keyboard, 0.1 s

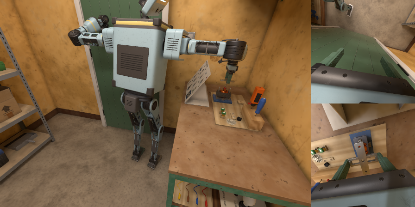R 568 415 1052, 0 100 0, 24 0 97, 80. L -463 234 1483, 0 100 1, -98 0 19, 110. Base. Camera 602, 1 52 85, 100 -1 0

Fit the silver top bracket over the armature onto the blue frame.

R> f1 s1 x10
